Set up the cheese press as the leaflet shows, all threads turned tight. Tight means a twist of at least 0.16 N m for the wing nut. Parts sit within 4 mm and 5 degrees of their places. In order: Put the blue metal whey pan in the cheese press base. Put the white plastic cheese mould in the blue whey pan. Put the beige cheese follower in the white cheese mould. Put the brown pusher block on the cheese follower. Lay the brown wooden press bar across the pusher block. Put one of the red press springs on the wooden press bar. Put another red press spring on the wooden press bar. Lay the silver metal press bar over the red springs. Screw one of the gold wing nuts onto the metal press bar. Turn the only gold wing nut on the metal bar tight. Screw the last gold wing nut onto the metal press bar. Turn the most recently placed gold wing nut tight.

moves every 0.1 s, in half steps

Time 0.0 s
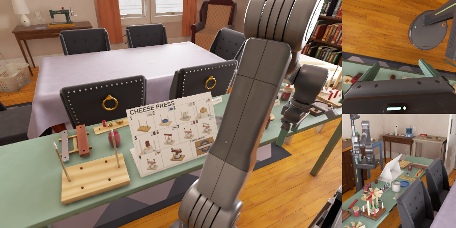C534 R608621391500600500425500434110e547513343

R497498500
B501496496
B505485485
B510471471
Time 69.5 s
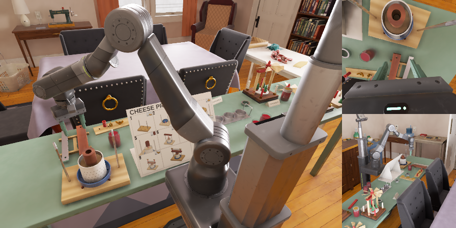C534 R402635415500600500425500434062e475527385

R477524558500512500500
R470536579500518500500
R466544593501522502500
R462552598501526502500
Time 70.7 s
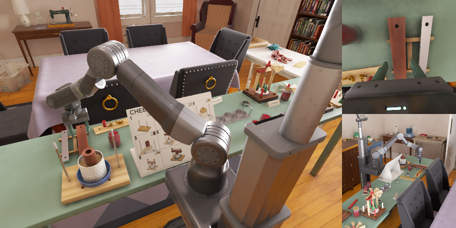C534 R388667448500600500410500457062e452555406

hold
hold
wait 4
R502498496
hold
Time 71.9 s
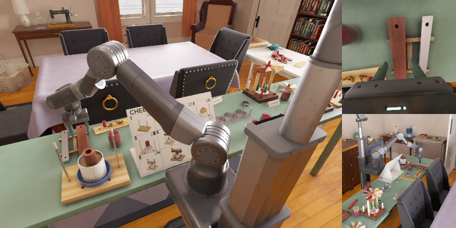C534 R388667448500600500410500457062e452555406

R501514502500502500500
R500526500500504500500
R500538500
R502540499501502502500
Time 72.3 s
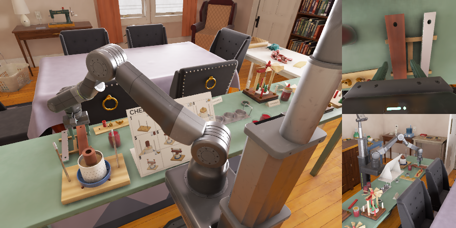C534 R388673448500600500409500458062e450558407

R503532500
R503518500
hold
R502498499
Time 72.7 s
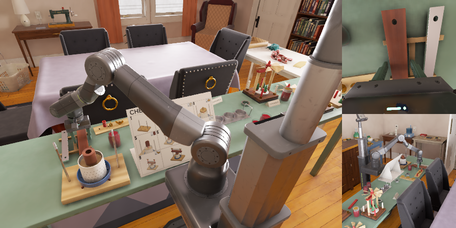C534 R388678448500600500409500459062e449561408

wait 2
R502498499500500500460
R502498499500500500460
R502498499500500500460
hold
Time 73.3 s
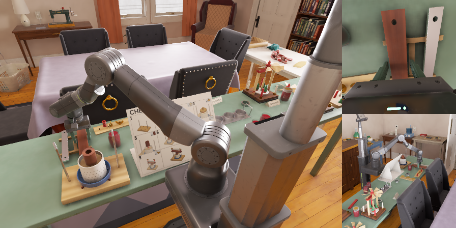C534 R388678448500600500409500459048e449561408

R503498500500500500460
R503498500500500500490
R503490500500500500490
R502478499500500500490
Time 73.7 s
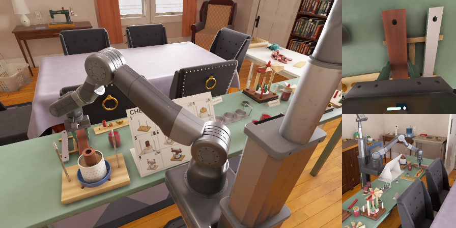C534 R388677448500600500409500459044e449561408

R502458499
R503436498
R503410498
R503388498500498500500
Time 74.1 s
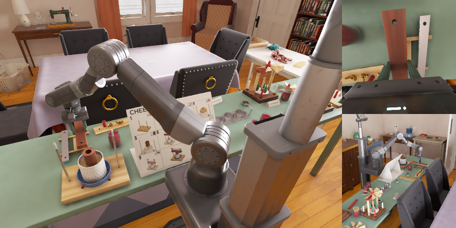C534 R388662448500600500409500459044e453554406

R509380488500486500500
R518386474500468500500
R526402459500454500500
R532418453500448500500
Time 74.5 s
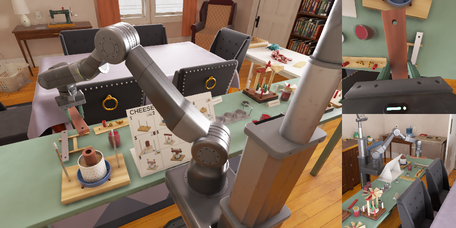C534 R392639442500600500423500437044e463540401

R535432445500446500500
R537438441500446500500
R541444435499446498500
R541448432499446498500
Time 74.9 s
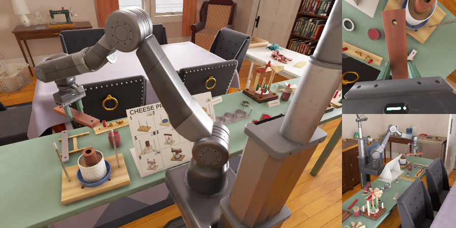C534 R400627429500600500454500411044e473529393

R543452431500446500500
R544456430500446500500
R545458427500446500500
R545460427499446498500
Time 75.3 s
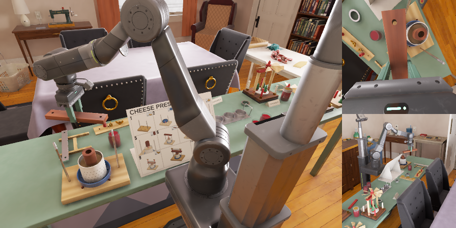C534 R409618414499600500493500400044e486520384

R546464426499448498500
R545466427500448500500
R543472428500452500500
R543480431500462500500
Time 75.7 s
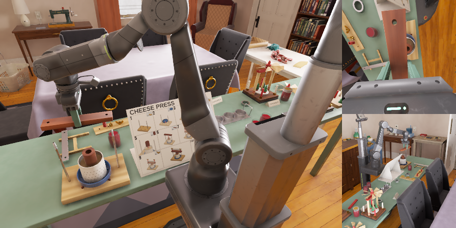C534 R418611398500600500530500405044e498514378

R535494445499476498500
R524508466499488498500
R511514484
R504508495498500501500
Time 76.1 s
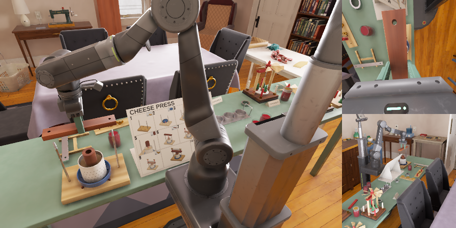C534 R422613391500600500538500407044e503512375

hold
R504498502
hold
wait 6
R501500502
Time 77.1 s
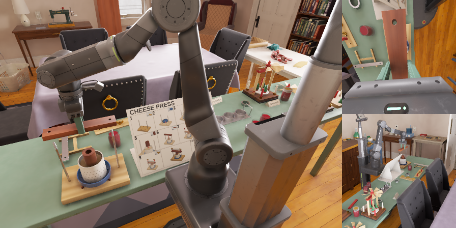C534 R422613391500600500537500407044e503512375

hold
hold
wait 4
R503508500
R503518500
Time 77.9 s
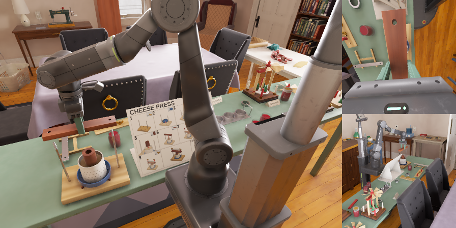C534 R422614391500600500537500407044e503512375

R503526500
R503526500
R503522500
R503514500
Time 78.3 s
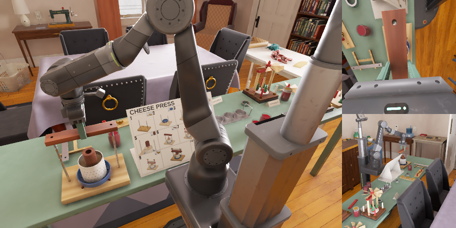C534 R422620391500600500537500407044e500513375

R503510500
R502508499
R500504500
hold
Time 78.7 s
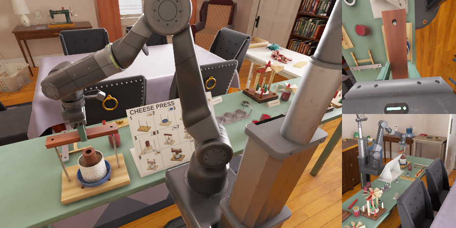C534 R422622391500600500537500407044e499514375

hold
R503498500
R503500500
R503508500
R501518502
